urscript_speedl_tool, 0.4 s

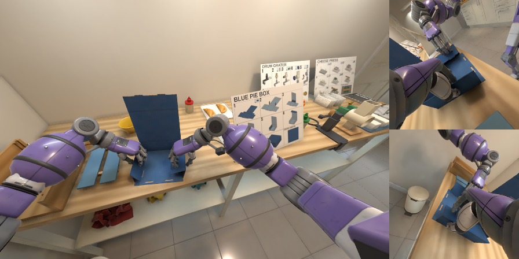R -50 446 302, -13 99 -1, -99 -13 -9, 28, tips 15 25 124, 21 70 125, 4 67 124, -13 67 122. L -242 466 320, 9 100 1, -99 9 -9, 7, tips 15 -35 124, 21 -57 125, 4 -57 124, -12 -57 121. Base. Camera 507, 0 66 75, 100 0 0

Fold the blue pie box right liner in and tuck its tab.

speedl(in_tool([-0.001, 0.012, 0.027, 0.05, 0.01, 0.00]), a=5) # right
rq_move(188) # right
set_thumb([0.000, -0.004, 0.000]) # right
set_index([0.000, -0.012, 0.000]) # right
set_middle([0.000, 0.006, 0.000]) # right
set_ring([0.000, -0.018, 0.000]) # right
speedl(in_tool([0.000, 0.000, 0.000, 0.00, 0.00, 0.00]), a=5) # left
rq_move(255) # left
set_thumb([0.000, 0.000, 0.000]) # left
set_index([0.000, 0.000, 0.000]) # left
set_middle([0.000, 0.000, 0.000]) # left
set_ring([0.000, 0.000, 0.000]) # left
set_base([0.000, 0.000, 0.000])
